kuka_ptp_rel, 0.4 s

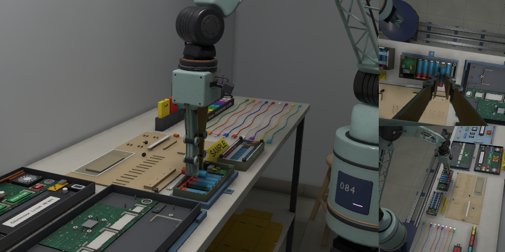R joints 7 32 109 -1 39 -124, 740 -91 902, 1 -1 -100, 88 47 0, 17. Torso joints 15. Base. Camera 1403 696 1299, -61 -74 -28, -78 63 2

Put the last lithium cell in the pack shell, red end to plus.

PTP_REL {A1 -0.51, A2 0.41, A3 1.25, A4 -0.01, A5 -1.67, A6 0.53}
GRIP(9.2)
